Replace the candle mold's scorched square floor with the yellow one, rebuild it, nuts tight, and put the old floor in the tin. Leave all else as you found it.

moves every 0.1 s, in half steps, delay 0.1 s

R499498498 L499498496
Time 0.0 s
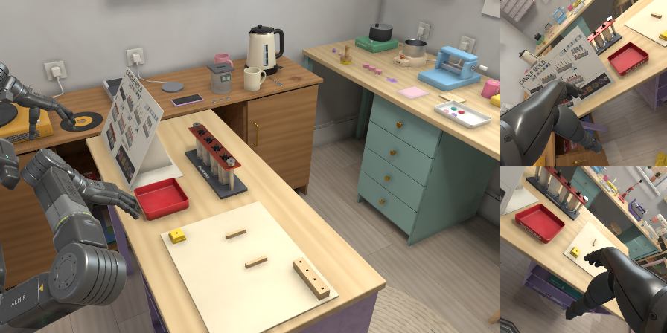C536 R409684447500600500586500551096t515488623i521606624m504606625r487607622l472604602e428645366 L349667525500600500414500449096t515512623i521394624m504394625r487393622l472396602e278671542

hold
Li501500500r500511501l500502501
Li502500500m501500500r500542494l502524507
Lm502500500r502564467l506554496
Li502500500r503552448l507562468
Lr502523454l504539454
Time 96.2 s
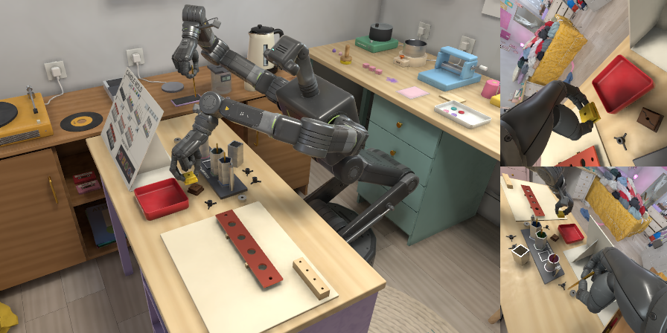C536 R447659606512599494455500411000t518536606i520552608m506544567r490542559l479541554e465661685 L453691510510598480588501547028t514474624i524431625m506431625r490457556l478458551e542654491

L522460600
L522462600
L523468602e465458569
L524476605500498500500
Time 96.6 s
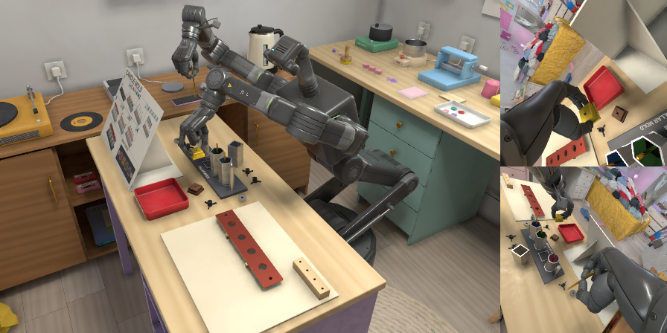C536 R447659606512599494455500411000t518536606i520552608m506544567r490542559l479541554e465661685 L457683531510598480588500547028t514474624i524431625m506431625r490457556l478458551e538646500

L524486607
L524496607
L522512598
L519536582e462492566
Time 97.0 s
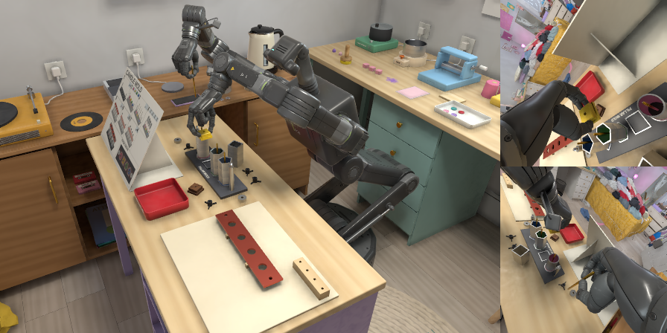C536 R447659606512599494455500411000t518536606i520552608m506544567r490542559l479541554e465661685 L461681554510597480588501547028t514474624i524431625m506431625r490457556l478458551e532641512

L514560554
L508578523
L505588503
L503590497
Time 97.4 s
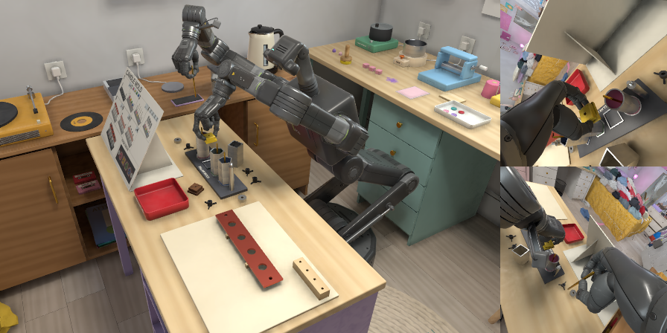C536 R447659606512599494455500411000t518536606i520552608m506544567r490542559l479541554e465661684 L463694561510597480588500547028t514474624i524431625m506431625r490457556l478458551e529643515

L504582499e467530517
L502570499e472522520
L502554499
L503540497
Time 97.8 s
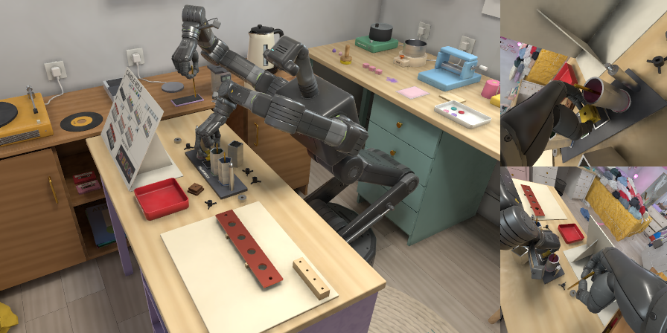C536 R447659606512599494455500411000t518536606i520552608m506544567r490542559l479541554e465661685 L463711561510597480588500547028t514474624i524431625m506431625r490457556l478458551e524650513

L503526497
L501512498
hold
hold
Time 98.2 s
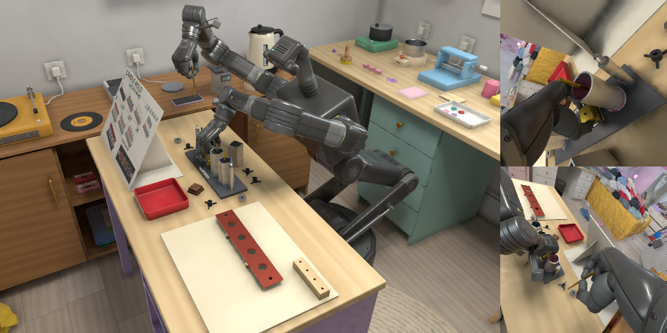C536 R447659606512599494455500411000t518536606i520552608m506544567r490542559l479541554e465661685 L463714561510598480588500547028t514474624i524431625m506431625r490457556l478458551e523652513

L502502499500498500500
hold
L501504498
L501506498t503481494
L501508498
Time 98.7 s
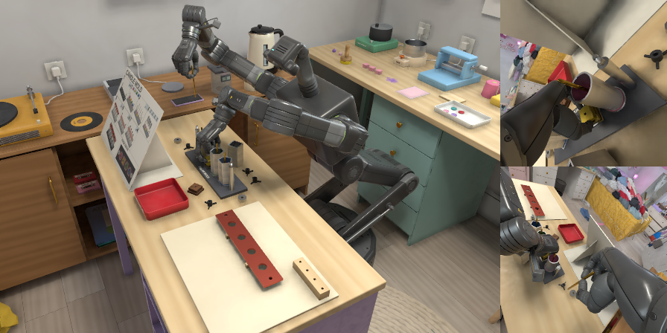C536 R447659606512599494455500411000t518536606i520552608m506544567r490542559l479541554e465661685 L463715561511597480588500548028t514474624i524431625m506431625r490457556l478458551e523652513

Rt501503498i500498499 L504508499
L504506499
L504506499t501485496i499508498m499507498
L502506499t500495499i500503499m500502499
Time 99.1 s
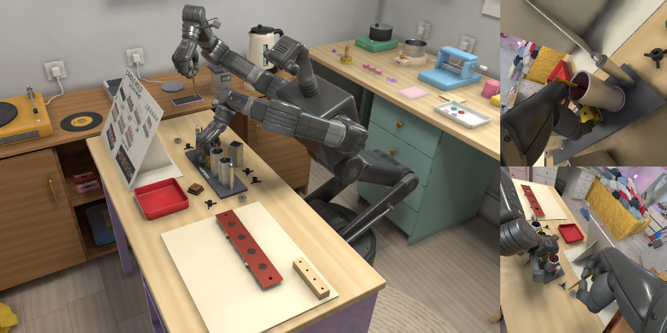C536 R447659606512599494455500411000t518537606i519552608m506544567r490542559l479541554e465661685 L463716561510598480588500548028t515474624i524431625m506431625r490457556l478458551e523653513

Lt500501500i500499500m500499500
Lt500501500
Lt501501500i500498500m500498500
Lt501502500i500497500m500498500
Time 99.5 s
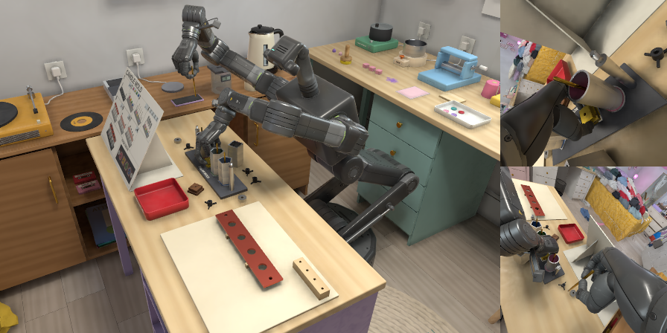C536 R447659606512599494455500411000t518537606i519553608m506544567r490542559l479541554e465661684 L463716561510598480588500548031t514476624i523430625m506430625r490457556l478458551e522653513

Lt501506500i500494500m500494500r500501501l500501501
Lt500506500i500495500m500495500r500501502l500500503
Lm500497500r500502506l500501504
Lr500501504l501502506
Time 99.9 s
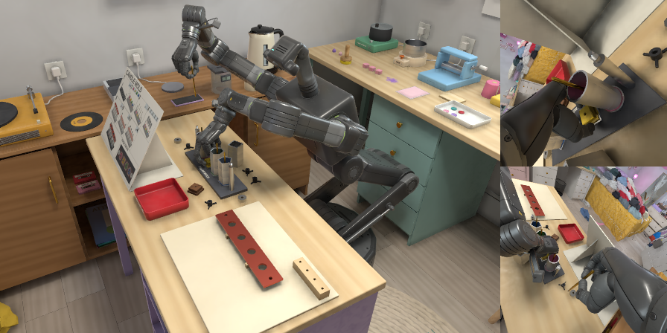C536 R447659606512599494455500411000t518537606i519553608m506544567r490542559l479541554e465661685 L463716561511597480588500548041t515481624i524425625m506425625r490458557l478459552e522653513

Lr500503504
Lr500501505l500500502
Ll500500502
hold
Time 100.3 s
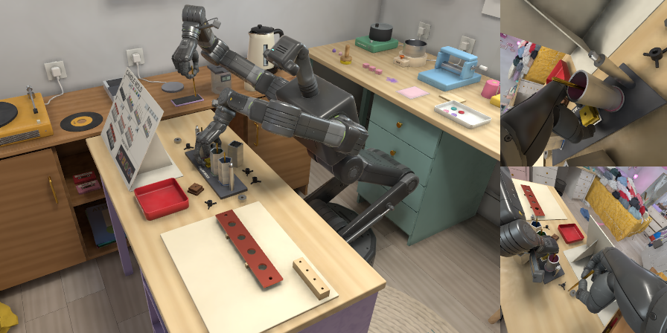C536 R447659606512599494455500411000t518537606i519553608m506544567r490542559l479541554e465661685 L463716561511597480588500548044t515482624i524424625m506424625r490460563l478460558e522653513

hold
L504488499r500500501
L504472499l501501501
L503452497
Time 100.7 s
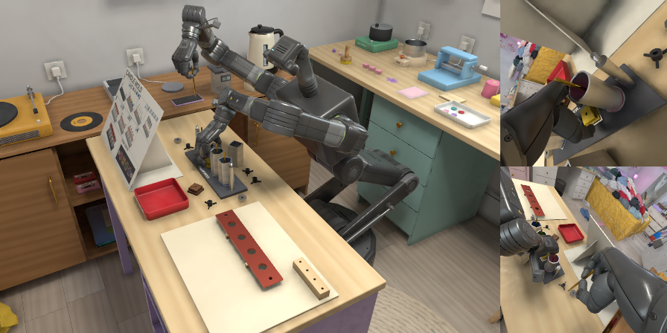C536 R447659606512599494455500411000t518537606i519553608m506544567r490542559l479541554e465661685 L463714561510598480588500548044t515483624i524424625m506424625r490460566l478461559e523652513

L503436497
L501426498e506468530
Rt500502500i500497498 L502428499e504468532
L504428499e503470534
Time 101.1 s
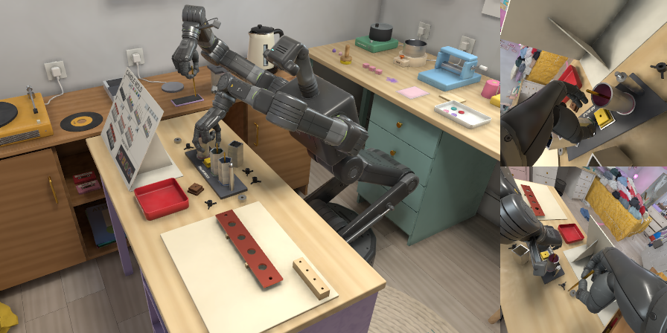C536 R447659606512599494455500411000t518537606i519553608m506544567r490542559l479541554e465661684 L463701561510598480588500548044t515483624i524424625m506424625r490460566l479461560e526648514

R503500497 L503426497
R506504484 L503432489
R512504468 L503436479502504501500
R522506442 L505456455509524502500
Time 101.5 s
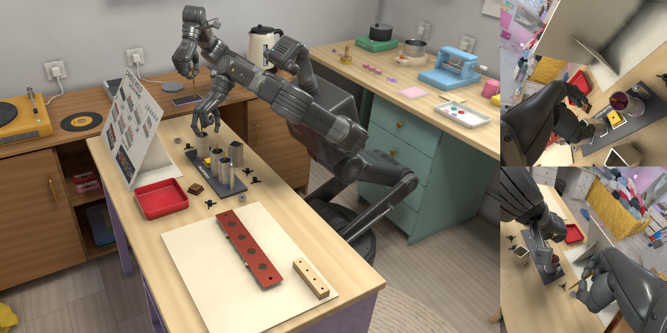C536 R447659604512599494455500411000t518536607i519552608m506544567r490542559l479541554e465661684 L463686560510598480588500548044t515483624i524424625m506424625r490460566l479461560e529642515

R530508424 L505480433515546502500
R533510413 L506500412518558504500e545548403
R533510413 L506508405519558503500e544560410
R532508417e493488467 L505510410519556501500e542566425
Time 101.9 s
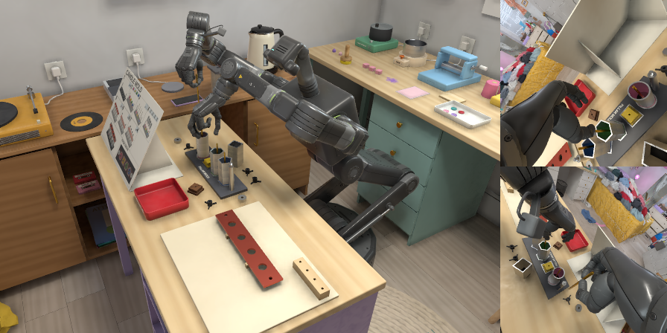C536 R454661586512599494455501411000t518536607i519552608m506544567r490542559l479541554e461657672 L463682543503599490599498513044t515483624i524424625m506424625r490460566l479461560e542651493

R530508418e494488462 L505512416517554502500
R531508415e495490458 L503508433513542503500
R532512417e495494456 L503506456509528504500
R527524429e494502469 L503506481
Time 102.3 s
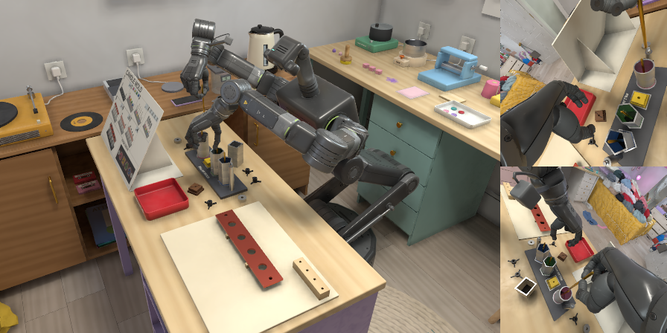C536 R459663570512599494455500411000t518536607i519552608m506544567r490542559l479541554e461653662 L463684530500600499599499484044t515483624i524424625m506424625r490460566l479461560e549661482

R522538442
R517556464 L504502501
R508568483
R502572493
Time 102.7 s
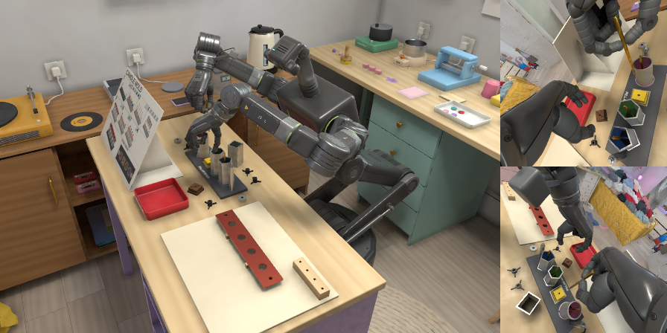C536 R462672560512599494455500411000t518536607i519552608m506544567r490542559l479541554e460653654 L463684529500600500598500480044t515483624i524424625m506424625r490460566l479461560e550663481

R501574498
R504570499 L504500499500502500500
R504566499
R504556499e492532531 L504500499500500500500
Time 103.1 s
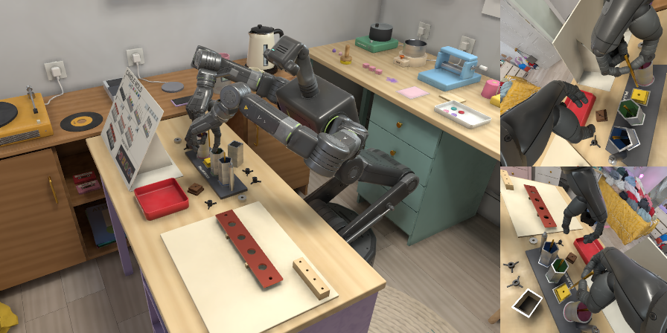C536 R462686560512599494455500411000t518536607i519552608m506544567r490542559l479541554e456660656 L463684529500600500598500480044t515483624i524424625m506424625r490460566l479461560e550664481

R502542499e494524531
R502532499e496520526
R504526499e497518521
R502516499
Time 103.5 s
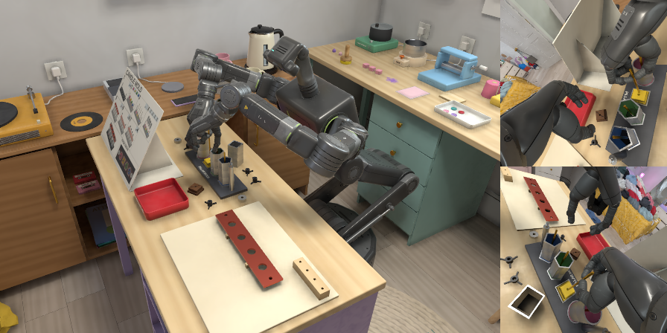C536 R462695560512599494455500411000t518536607i519552608m506544567r490542559l479541554e455664658 L463684529500600500598500480044t515483624i524424625m506424625r490460566l479461560e550664481

hold
hold
hold
R501504496
R500506494
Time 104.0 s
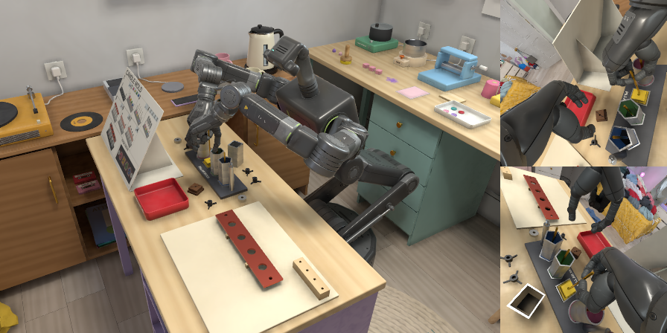C536 R462696560512599494455500411000t518536607i519552608m506544567r490542559l479541554e455665658 L463684529500600500598500480044t515483624i524424625m506424625r490460566l479461560e550664481

hold
R501502498
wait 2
R503502497
R503504497
R504506499
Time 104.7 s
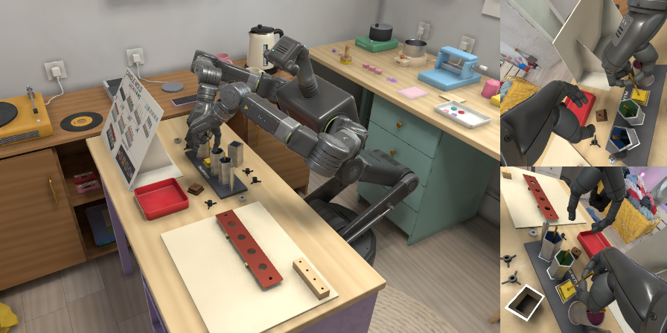C536 R462697559512599494455500411000t518536607i519552608m506544567r490542559l479541554e455665658 L463684529500600500598500480044t515483624i524424625m506424625r490460566l479461560e550664481

R504508499
R502508499
R502510501498500499500
R503510503496500499500
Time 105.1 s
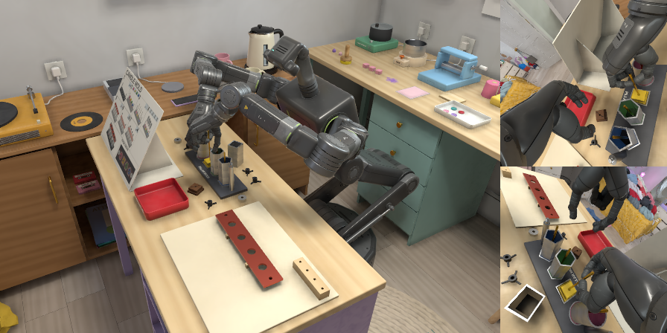C536 R462699559512599494455500411000t518536607i519552608m506544567r490542559l479541554e454666658 L463684529500600500598500480044t515483624i524424625m506424625r490460566l479461560e550664481

R503512503496500499500 L502502499
R502512501496500501500
R502514499
R502512499
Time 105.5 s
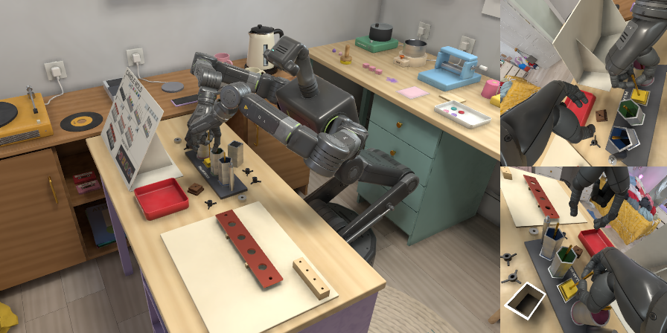C536 R462701560513599491455497411000t518536607i519552608m506544567r490542559l479541554e454669660 L463684529500600500598500480044t515483624i524424625m506424625r490460566l479461560e550664481

R503510497t500502499i500498499
Rt500501500i500499500
Rt500499500i500501500
Rt500498500i500501500
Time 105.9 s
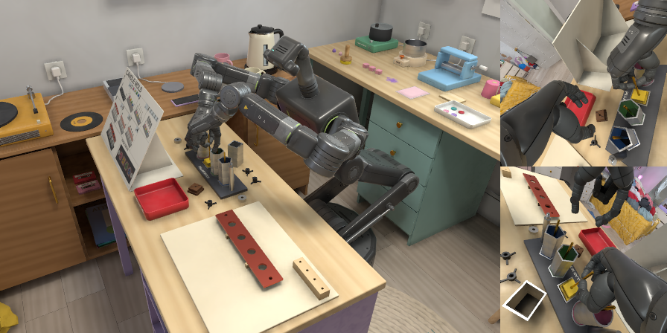C536 R462703560513599491455497411000t518536607i519553608m506544567r490542559l479541554e454669660 L463684529500600500598500480044t515483624i524424625m506424625r490460566l479461560e550664481

R502500499t500498500i500502500
Rt500497500i499503500
Rt500495500i499507500m500500501r500500501l500500501
Rt500493501i499510500m500500502r500499503
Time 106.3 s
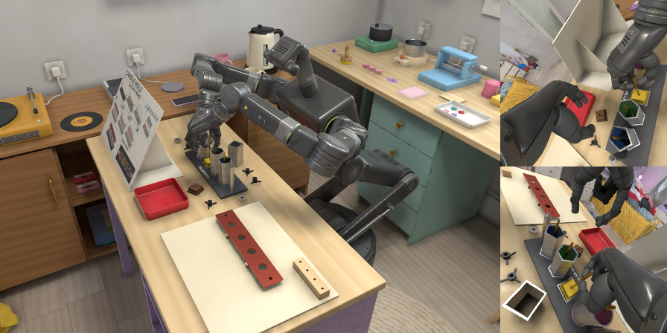C536 R462703560513599491455497411000t518534607i519555608m506544567r490542559l479541554e454669660 L463684529500600500598500480044t515483624i524424625m506424625r490460566l479461560e550664481

Rt500497500r500499505l500500503
Rm500500506r500499505
R504498499t500501499r500499503
R504488499l500500502
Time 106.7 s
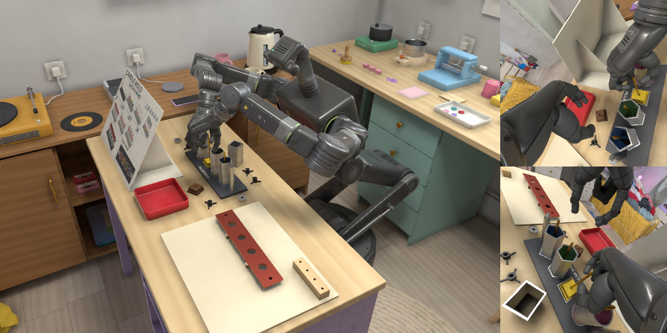C536 R462703560513599491455497411010t518529607i518564608m506543569r491540564l479541556e454669660 L463684529500600500598500480044t515483624i524424625m506424625r490460566l479461560e550664481

R504472499m500500502r499500501
R501450498
R501436498l500499501
R504442499
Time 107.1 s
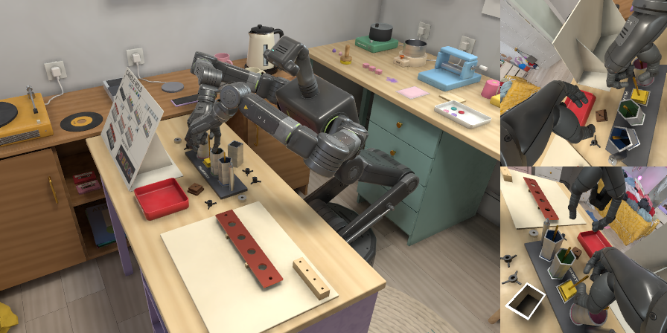C536 R462695560513599491455497411010t518529606i518565608m506543574r490540566l478541558e455665659 L463684529500600500598500480044t515483624i524424625m506424625r490460566l479461560e550664481

R504462499e507488519
R502480499l500499501
hold
hold
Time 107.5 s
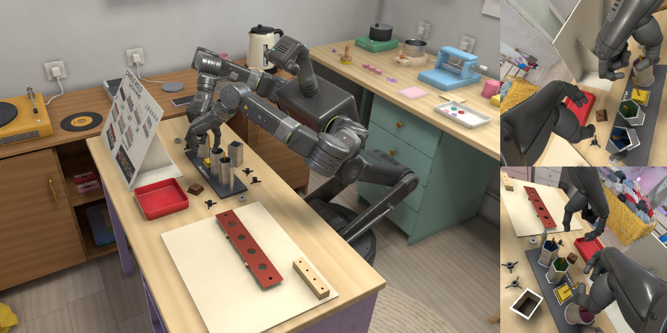C536 R462687560513599491455497411010t518529606i518565608m506543574r490540566l478540559e456662659 L463684529500600500598500480044t515483624i524424625m506424625r490460566l479461560e550663481

R501502498l501500500
hold
Rt500499501i500501502m500500501
Rt500493509i499509511m499501512
Rt501478517i501525517m498514534
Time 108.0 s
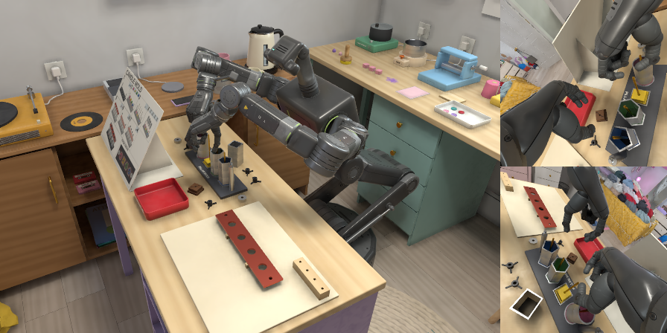C536 R462688560513599491455497411010t518529607i518566610m506543575r490540566l479539559e456662659 L463684529500600500598500480044t515483624i524424625m506424625r490460566l479461560e550663481

Rt500468516i502532513m499544547
Rt498467508i506530505m501558538
Ri506516499m502542517
Rt498489498i504508499m501527502
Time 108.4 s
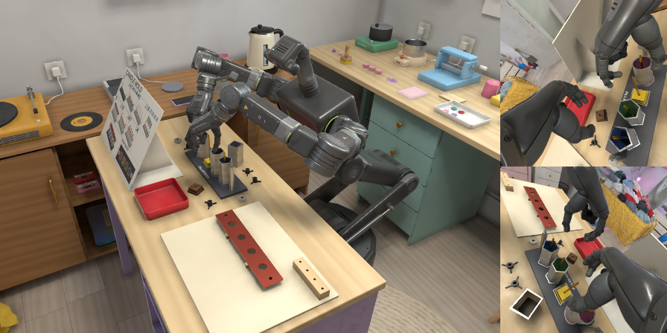C536 R462688560513599491455497411087t517494625i521601625m505590626r490540566l479539559e456662659 L463684529500600500598500480044t515483624i524424625m506424625r490460566l479461560e550663481

hold
hold
Rm500502500
hold
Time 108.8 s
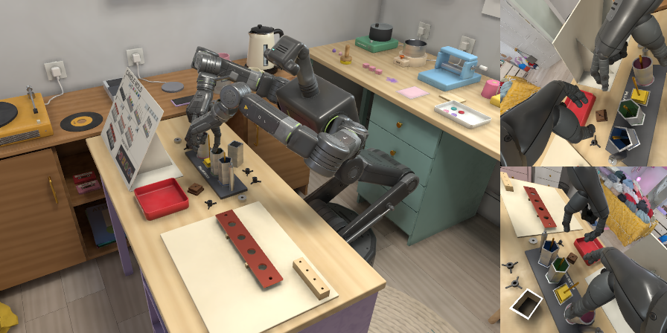C536 R462688560513599491455497411096t516487623i524606624m506606625r490540566l479539559e456662659 L463684529500600500598500480044t515483624i524424625m506424625r490460566l479461560e550663481

R504494499 L506504492500498500500t500506500i500494500m500494500
R504482499 L511508480500496500500t500509500i500491500m500491500
R519472501501502502500t499511502i500495501m500494500 L521514461500490500500
R541472508503504505500t499516502i500489501m500489500 L529522438500484500500
R566486514509506510500t500516501i500488501m500488500 L537528420500480500500
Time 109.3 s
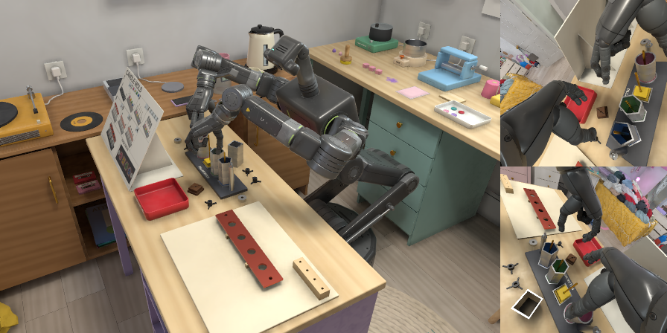C536 R464684561512599491454497411095t515493624i523603625m506603625r490540566l479539559e457659658 L465686524500600500599500485060t515490624i524415625m506416625r490460566l479461560e556666478

R586508519512510513500t500511500i500488500m500488500 L543532410500476500500
R586534521512510513500t500510500i500488500m500488500e517470510 L543534406500474500500e549516481
R573560518509508510500t500506500i500489500m500488500 L543534406500474500500e550514485
R549564512506506507500t500505500i500501500m501500500 L543532406500476500500e548516487
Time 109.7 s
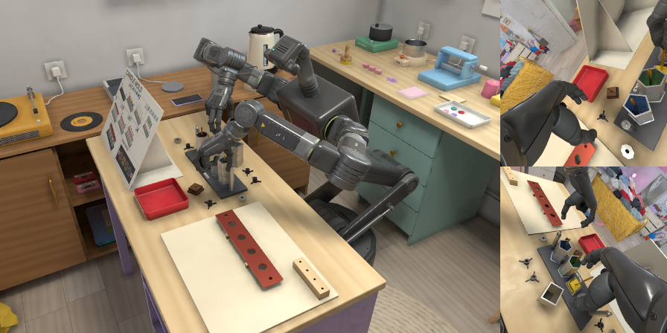C536 R480687565502600498449499414063t515509625i523587625m506588625r490540566l479539559e461651656 L474692505500600500600500502061t515491624i524415625m506415625r490460566l479461560e569671472

R528548505t500508499i500501500m500500499r500500498l500500498 L542534408500476500500e543520489
R517528502502500501500t500498500i501500500m500499500r501500500l500500501 L543534406500474500500e541520491
Rt500501500i500495500m500495500r500500499l501500500 L544534408500474500500e538516494
Rt500498500i500499500m500498500r500500501l500500501 L543530406498476501500e536512497
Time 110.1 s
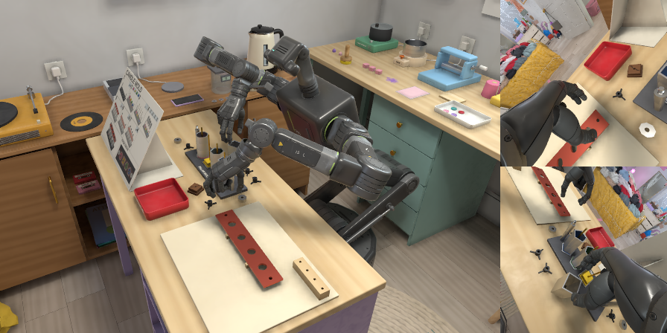C536 R485696566500600500447500415057t515513624i524585626m506585625r490540565l479539559e461652654 L482699485500600501598500521061t515491624i524415625m506415625r490460566l479461560e582677469

L543532406499476498500e532514498
Rt500505500i500498500m500498500r500500499l500500499 L543534410500476500500e529514499
Rt500499500i500498500m500498500r500500501l500500501 L540532415500476500500
Rt500502500i500499500r500501500l501500500 L533526429500482500500
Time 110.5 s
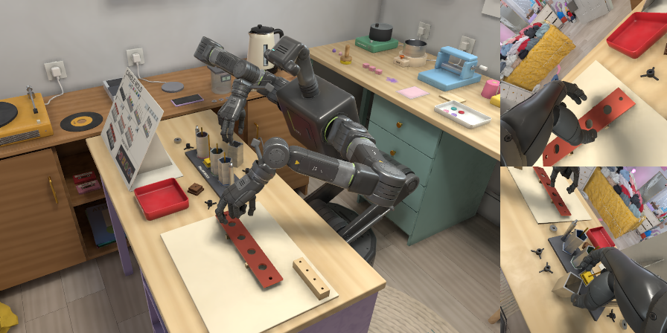C536 R485696566500600500447500415054t515514624i524583626m506582625r490540565l479539559e461652654 L490706466500600500593500538061t515491624i524415625m506415625r490460566l479461560e591681469

Rt500498500i500499500r500500501 L524518450500488500500
L513510472498492501500
L506504490
L503502497
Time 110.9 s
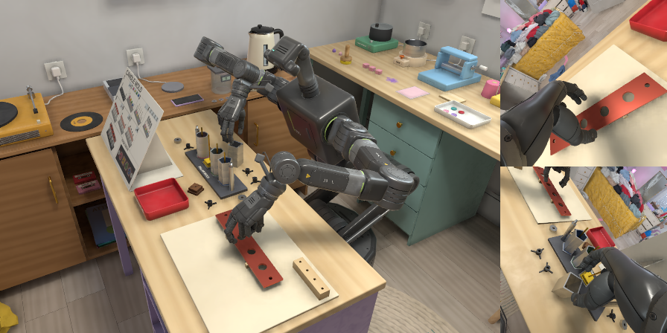C536 R485696566500600500447500415053t515513624i524582626m506582625r490540566l479539559e461652654 L494709457500600500589500545061t515491624i524415625m506415625r490460566l479461560e593683469

hold
hold
R504510499
R504518499500502500500
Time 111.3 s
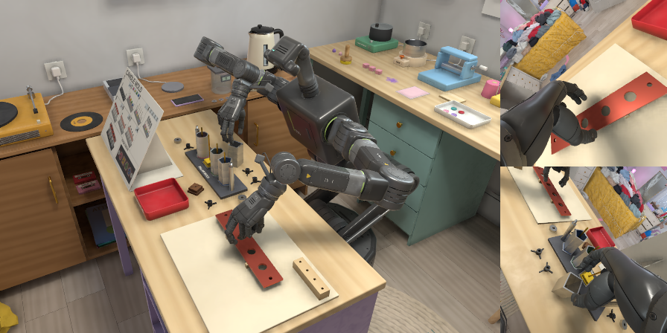C536 R485696566500600500447500415054t515513624i524582626m506582625r490540566l479539559e461652654 L494709457500600500589500545061t515491624i524415625m506415625r490460566l479461560e594683469

R504530499
R504536499500502500500
R504534499
R502526499t500503500i500497500m500497500
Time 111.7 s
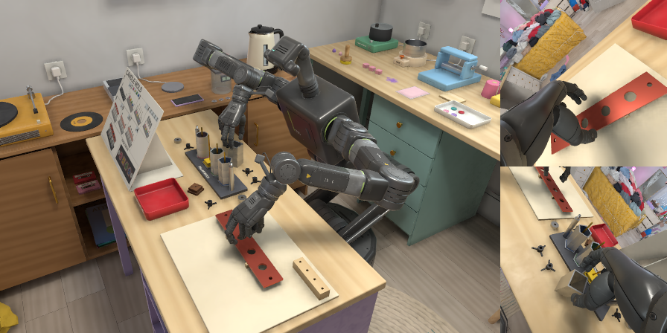C536 R485702566500600500446500416054t515513624i524582626m506582625r490540566l479539559e459654653 L494709457500600500589500545061t515491624i524415625m506415625r490460566l479461560e594683469

R502514499t500508500i500492500m500492500
R502510499t500512500i500488500m500488500
Rt500501500i500499500m500499500
Rt500506499i500497499m500498499r500500499l500500499
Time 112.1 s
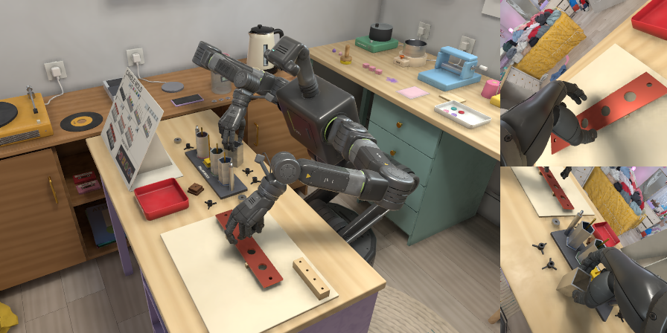C536 R485705566500600500446500416040t515520625i524575626m506574625r490540566l479539559e458656653 L494709457500600500589500545061t515491624i524415625m506415625r490460566l479461560e594683469

Rt501509498i499496499m500497499r500500497l500500497
Rt501512498i499493499m500494499
Rr500500497
Ri500494499m500495499r500500497l501501498
Rt500510498m500495499l501501498
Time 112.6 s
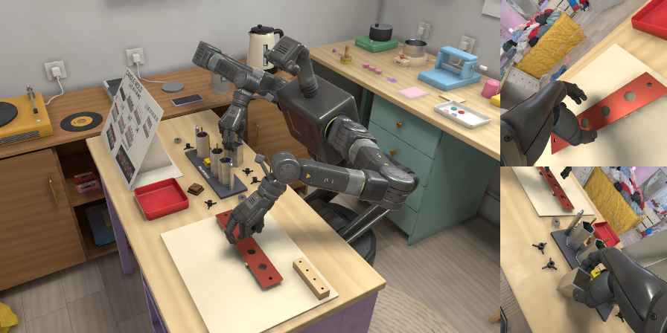C536 R485705566500600500446500416036t515522624i523573625m506573625r490540563l479539556e458656653 L494709457500600500589500545061t515491624i524415625m506415625r490460566l479461560e594683469

R501492498r500500497l501501498
R501480498t500511498r500500497l500500498
R501464498
R499450498r500501497l500500498
